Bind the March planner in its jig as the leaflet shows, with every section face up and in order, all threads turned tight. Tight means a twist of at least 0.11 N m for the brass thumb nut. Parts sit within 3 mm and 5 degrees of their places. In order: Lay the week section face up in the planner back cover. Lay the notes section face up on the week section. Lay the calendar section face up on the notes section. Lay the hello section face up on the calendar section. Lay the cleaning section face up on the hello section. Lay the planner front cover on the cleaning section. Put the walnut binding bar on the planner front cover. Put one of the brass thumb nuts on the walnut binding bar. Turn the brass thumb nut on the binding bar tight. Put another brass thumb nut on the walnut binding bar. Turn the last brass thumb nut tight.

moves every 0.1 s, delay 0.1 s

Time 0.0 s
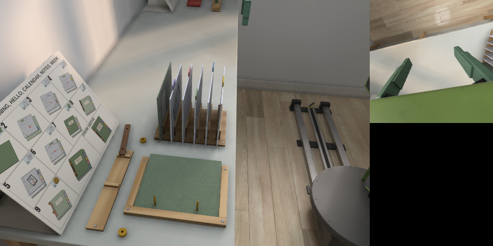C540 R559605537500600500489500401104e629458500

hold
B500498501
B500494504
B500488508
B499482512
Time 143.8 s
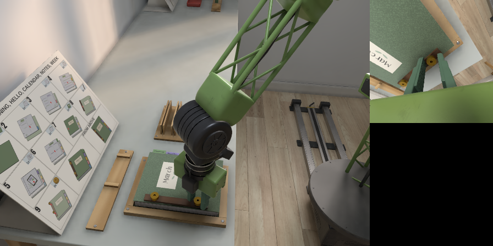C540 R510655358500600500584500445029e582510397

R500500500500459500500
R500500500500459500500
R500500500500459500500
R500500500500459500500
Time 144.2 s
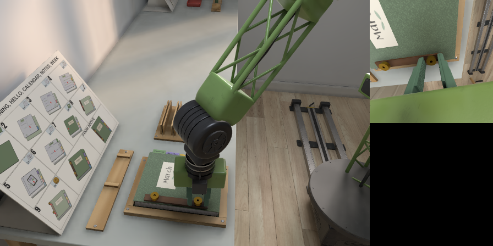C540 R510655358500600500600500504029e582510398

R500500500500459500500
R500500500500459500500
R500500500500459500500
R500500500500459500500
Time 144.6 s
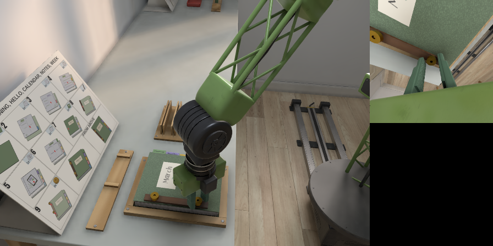C540 R510655358500600500580500560029e582510398

R500500500500459500500
R500500500500459500500
R500500500500462500471
R500500500500476500500
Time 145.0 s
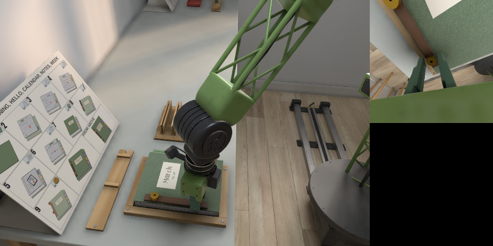C540 R510655358500600500531500595029e582510398

R500500500500491500500
hold
hold
hold
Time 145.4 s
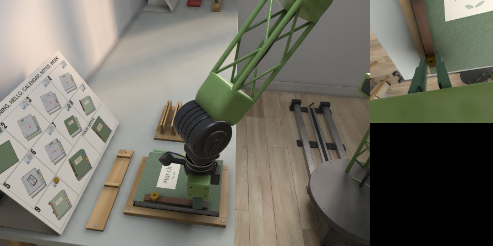C540 R510655358500600500510500600019e582510398

hold
R500500500500517500500
R500500500500534500500
R500500500500541500500
R500500500500541500500
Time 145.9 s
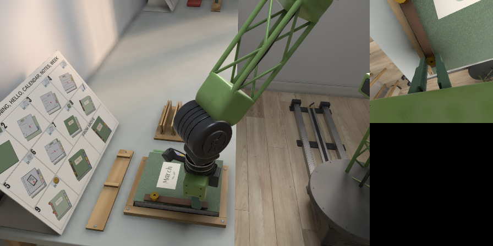C540 R510655358500600500534500594019e582510397

R500500500500541500500
R500500500500541500500
R500500500500541500500
R500500500500541500500
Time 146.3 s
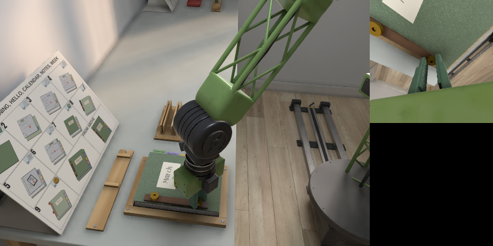C540 R510655358500600500581500558019e582510397

R500500500500541500500
R500500500500541500500
R500500500500542500500
R500500500500542500500
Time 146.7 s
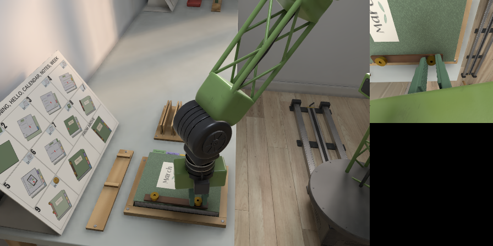C540 R510655358500600500600500501019e582510398

R500500500500541500500
R500500500500541500500
R500500500500541500500
R500500500500541500500
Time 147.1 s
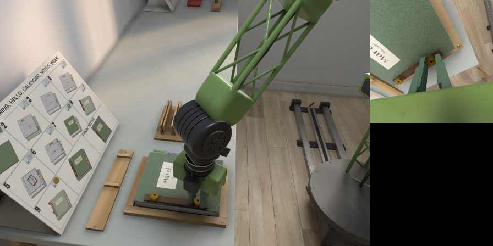C540 R510655358500600500582500443019e581510398

R500500500500541500500
R500500500500541500500
R500500500500541500500
R500500500500541500500
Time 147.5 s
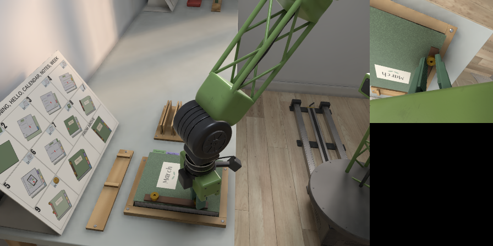C540 R510655358500600500535500406019e582510398

R500500500500541500500
R500500500500541500500
R500500500500541500500
R500500500500541500500
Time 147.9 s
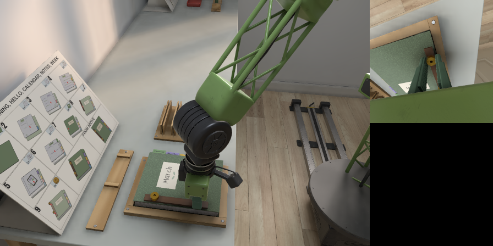C540 R510655358500600500475500403019e582510398

R500500500500541500500
R500500500500541500500
R500500500500541500500
R500500500500542500500
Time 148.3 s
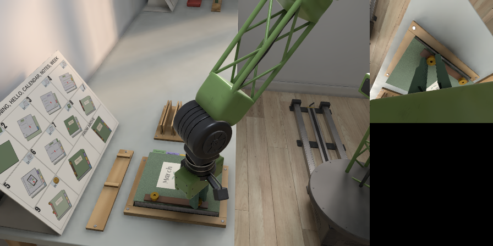C540 R510655358500600500424500435019e582510398

R500500500500542500500
R500500500500541500500
R500500500500541500500
R500500500500541500500
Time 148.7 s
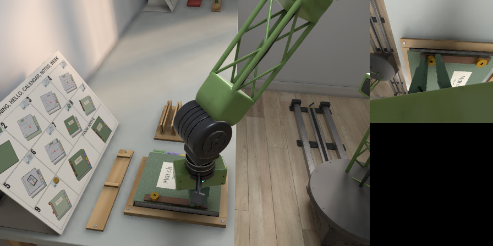C540 R510655358500600500400500491019e582510398

R500500500500541500500
R500500500500541500500
R500500500500541500500
R500500500500538500510
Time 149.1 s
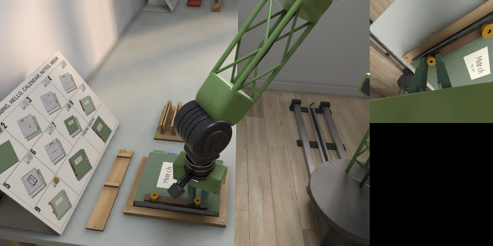C540 R510655358500600500413500549019e582510397

R500500500500524500509
R500500500500509500500
hold
R500500500500500500500
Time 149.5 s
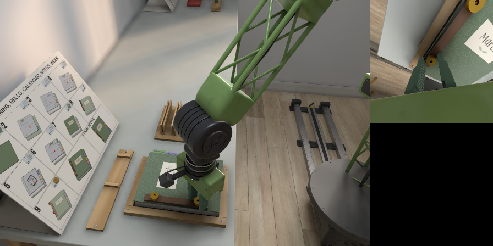C540 R510655358500600500437500577028e582510397

hold
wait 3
R500500500500483500500
R500500500500467500500
R500500500500460500500
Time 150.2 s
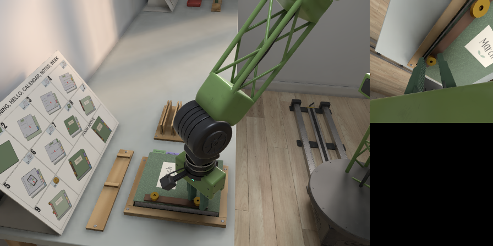C540 R510655358500600500425500566028e582510397

R500500500500459500500
R500500500500459500500
R500500500500460500500
R500500500500460500500
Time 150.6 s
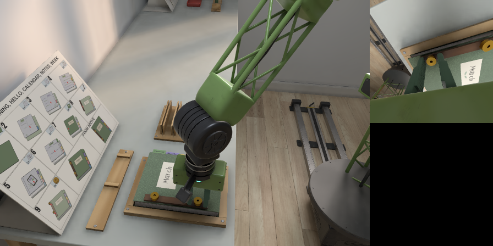C540 R510655358500600500401500512028e582510397

R500500500500459500500
R500500500500459500500
R500500500500460500500
R500500500500460500500
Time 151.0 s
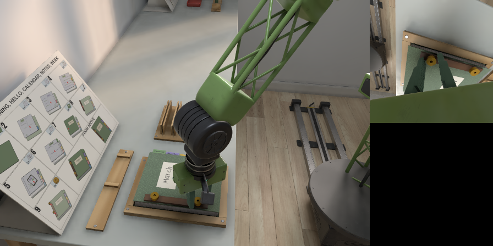C540 R510655358500600500411500453028e582510398

R500500500500459500500
R500500500500459500500
R500500500500460500500
R500500500500460499500
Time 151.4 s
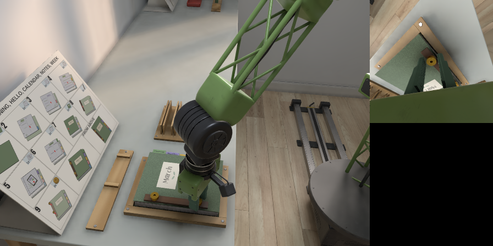C540 R510655358500600500453500412028e582510398

R500500500500459499500
R500500500500459500500
R500500500500460501500
R500500500500460500500
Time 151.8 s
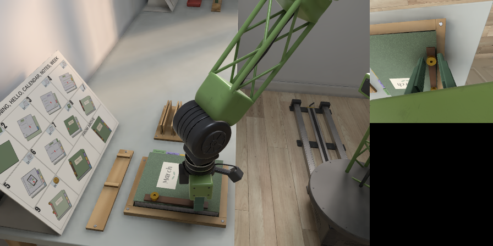C540 R510655358500600500512500401028e581510398

R500500500500460500500
R500500500500459500500
R500500500500459500500
R500500500500459500500
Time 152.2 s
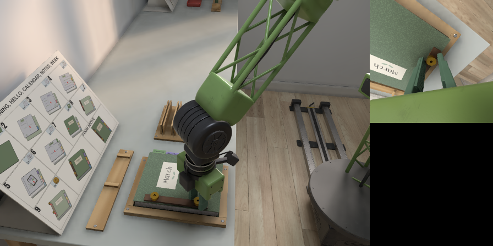C540 R510655358500600500566500425028e581510398

R500500500500459500500
R500500500500458500500
R500501500500458500500
R500500500500458500500
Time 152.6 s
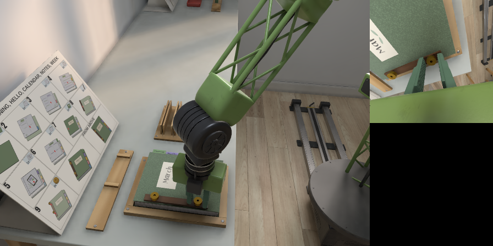C540 R510655358500600500597500477028e581510397

R500499500500458500500
R500500500500459500500
R500500500500460500500
R500500500500459500500
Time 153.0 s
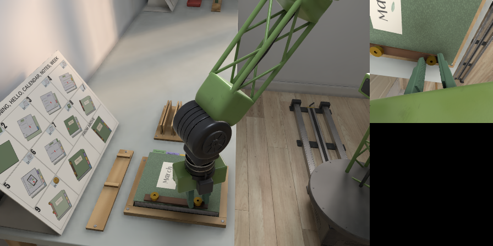C540 R510655358500600500593500537028e581510397

R500500500500459500500
R500500500500460500500
R500500500500460500500
R500500500500459500500
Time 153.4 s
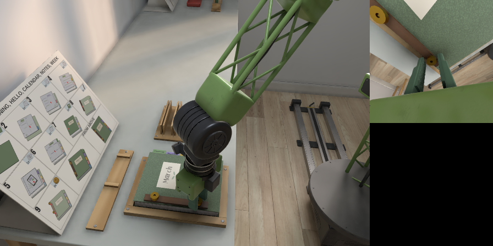C540 R510655358500600500556500583028e581510397

R500500500500459500500
R500500500500460500500
R500500500500467500472
R500500500500483500500
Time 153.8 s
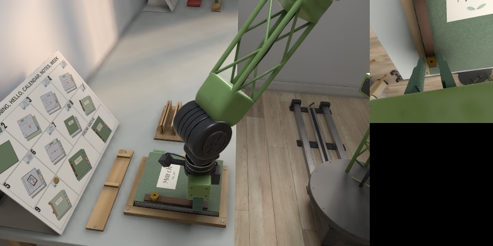C540 R510655358500600500500500600028e582510397

hold
hold
hold
hold
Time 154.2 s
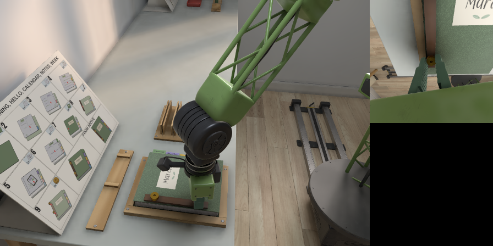C540 R510655358500600500491500600019e582510397

hold
R500500500500517500500
R500500500500533500500
R500500500500540500500
R500500500500540500500
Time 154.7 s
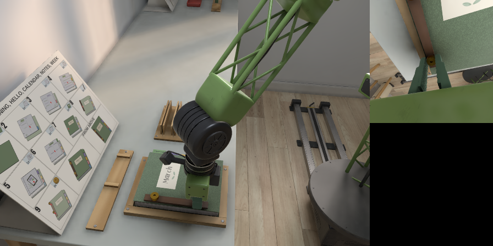C540 R510655358500600500529500596019e581510397

R500500500500540500500
R500500500500541500500
R500500500500541500500
R500500500500541500500
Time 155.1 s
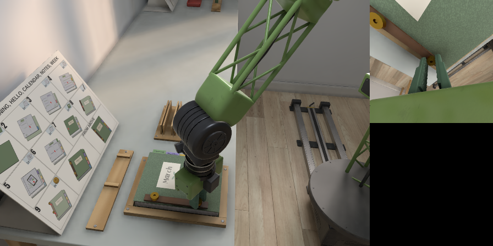C540 R510655358500600500574500568019e581510397

R500500500500540500500
R500500500500540500500
R500500500500541500500
R500500500500542500500
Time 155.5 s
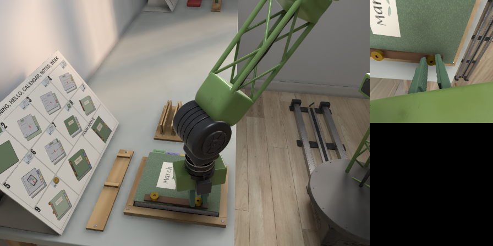C540 R510655358500600500599500515019e581510397

R500500500500542500500
R500500500501543500500
R500500500501543500500
R500500500500542500500
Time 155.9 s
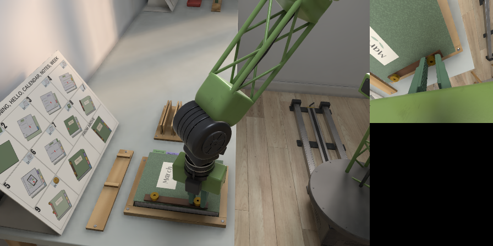C540 R510655358500600500588500453019e581510397

R500500500500542500500
R500500500500542500500
R500500500500541500500
R500500500500540500500
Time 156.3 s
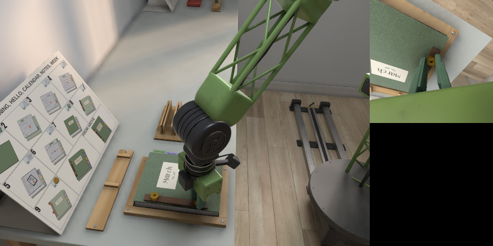C540 R510655358501600500545500411019e581510397

R500500500500540500500
R500500500500541500500
R500500500500541500500
R500500500500540500500
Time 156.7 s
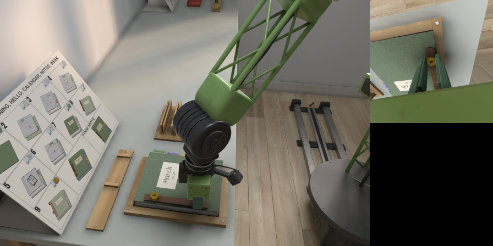C540 R510655358501600500486500401019e581510398

R500500500500540500500
R500500500500541500500
R500500500500541500500
R500500500500540500500
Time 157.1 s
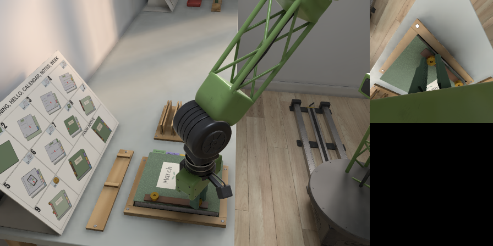C540 R510655358500600499433500426019e581510398

R500500500500540500500
R500500500501541500500
R500500500501541500500
R500500500500540500500
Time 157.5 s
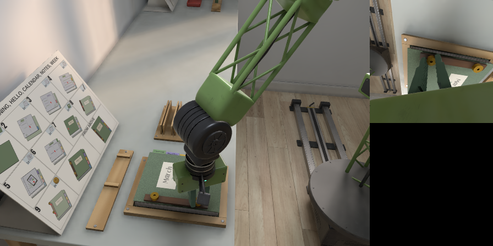C540 R510655358500600500403500477019e581510398

R500500500500540500500
R500500500500541500500
R500500500500541500500
R500500500500541500500
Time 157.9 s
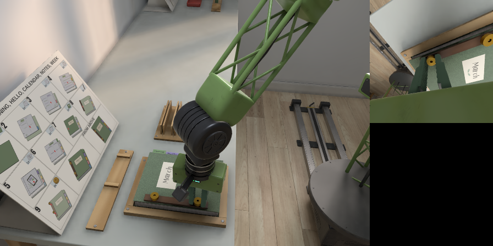C540 R510655358500600500407500536019e581510397

R500500500500540500500
R500500500500531500510
R500500500500516500500
hold
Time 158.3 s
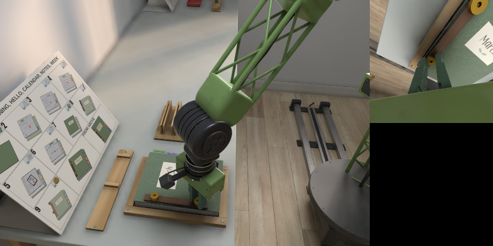C540 R510655358500600500436500577023e581510397

hold
hold
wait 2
R500500500500483500500
R500500500500467500500
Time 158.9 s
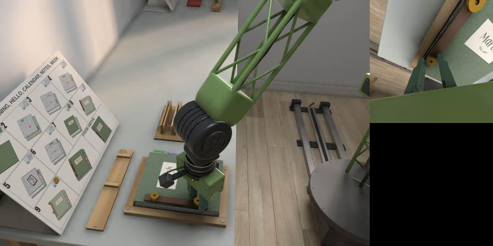C540 R510655358500600500437500577029e581510397

R500500500500460500500
R500500500500460500500
R500500500500460500500
R500500500500460500500
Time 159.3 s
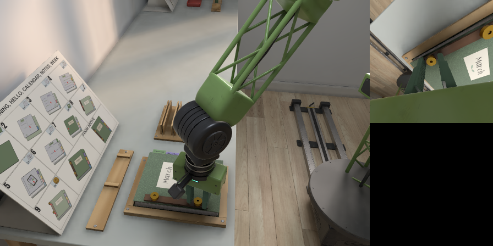C540 R510655358500600500406500534029e581510397

R500500500500459500500
R500500500500459500500
R500500500500459500500
R500500500500459500500
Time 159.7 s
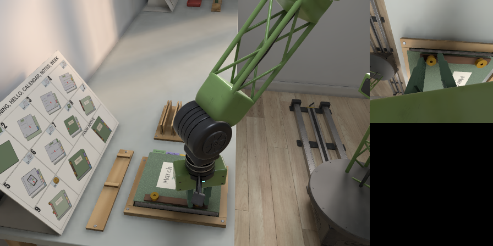C540 R510655358500600500403500475029e581510397

R500500500500458500500
R500500500500458500500
R500500500500458500500
R500500500500458500500
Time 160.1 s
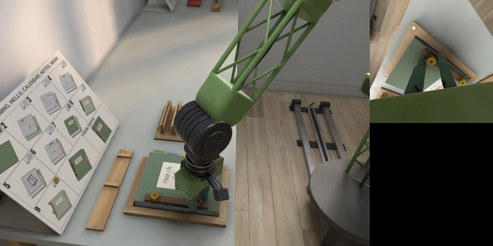C540 R510655358500600500436500423029e581510397

R500500500500458500500
R500500500500458499500
R500500500500457499500
R500500500500457500500
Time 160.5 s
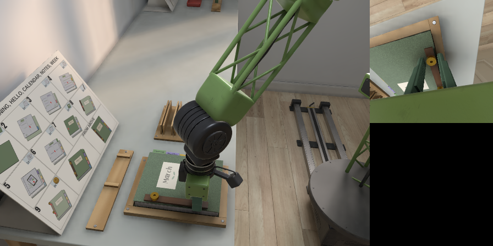C540 R510655358501600500500500400029e581511397

R500500500500458500500
R500500500500458500500
R500500500500458500500
R500500500500458500500
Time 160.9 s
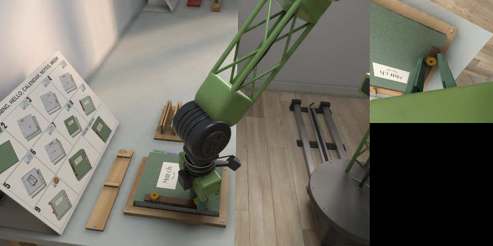C540 R509655358501600500553500415029e581511397

R500500500500458500500
R500501500500457500500
R500499500500457500500
R500500500500458500500
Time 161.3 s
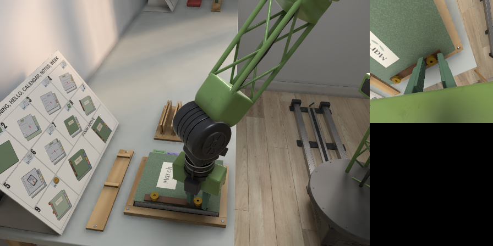C540 R510655358500600500593500463029e581511397

R500500500500458500500
R500500500500458500500
R500500500500458500500
R500500500500458500471
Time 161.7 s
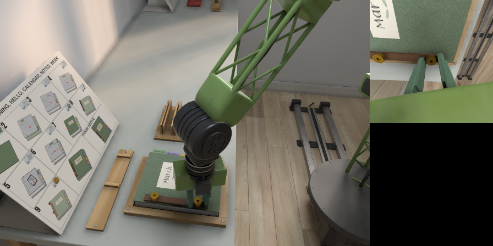C540 R510655358500600500597500524029e581510397

R500500500500468500500
hold
R500500500500497500500
hold
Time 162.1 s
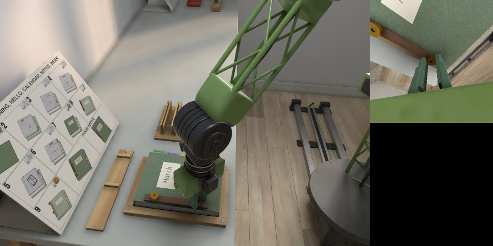C540 R510655358500600501578500563019e581510397

hold
R500500500500517500500
R500500500500533500500
R500500500500540500500
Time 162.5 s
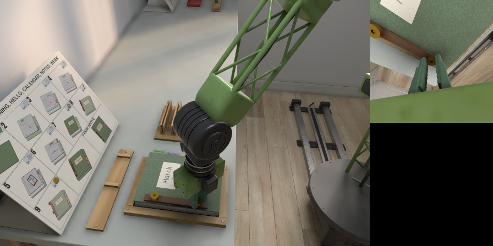C540 R510655358500600501583500556019e581510397

R500500500500540500500
R500500500500540500500
R500500500500540500500
R500500500500541500500
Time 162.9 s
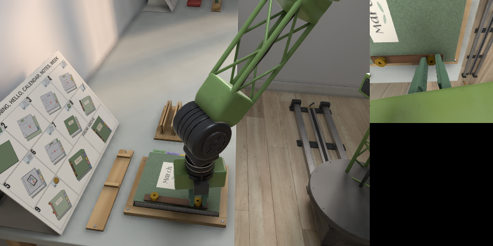C540 R510655358500600500600500500019e581511397

R500500500500541500500
R500500501500540500500
R500500501500540500500
R500500500500540500500
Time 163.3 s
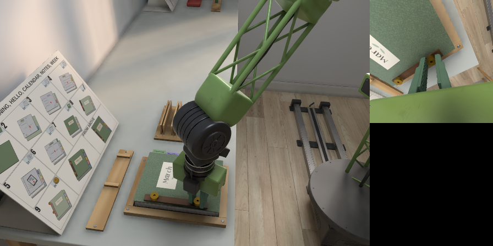C540 R510655358501600500583500444019e581511397

R500500500500540500500
R500500500500540500500
R500500500500540500500
R500500500500540500500
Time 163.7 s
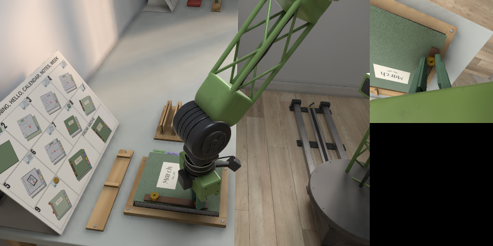C540 R510655358500600500537500407019e581510398

R500500500500540500500
R500500500500540500500
R500500500500541500500
R500500500500541500500
